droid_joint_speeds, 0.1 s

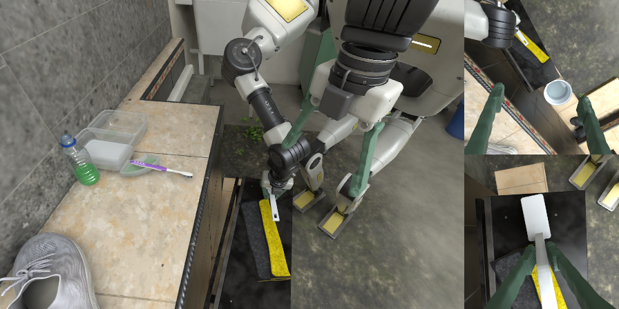R joints 114 -2 -119 81 -71 -2 131, 452 -76 460, -19 -19 -96, -71 71 0, 16. L joints 162 13 -106 87 -84 31 161, 626 116 910, 0 0 -100, 0 100 0, 124. Torso joints 203. Camera 933 228 1200, -48 -53 -70, -77 64 3

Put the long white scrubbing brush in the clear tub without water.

[0.11, 0.06, 0.10, 0.22, -0.11, 0.01, 0.13, 1.00, 0.00, 0.00, 0.00, 0.00, 0.00, 0.00, 0.00, 0.00, 0.000]
